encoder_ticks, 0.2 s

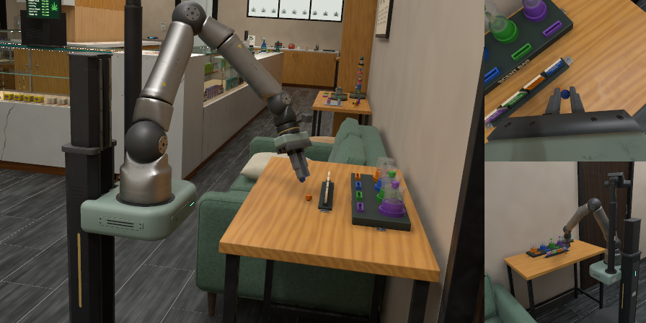R joints 99 -24 125 124 -15 30 -103, 464 166 85, 41 -28 -87, -55 -83 1, 17. Torso joints 439. Base. Camera 588 -1315 488, -20 95 -25, 97 22 6
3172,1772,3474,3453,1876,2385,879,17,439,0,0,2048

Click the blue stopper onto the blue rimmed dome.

3248,1728,3524,3344,1936,2429,811,8,440,0,0,2048
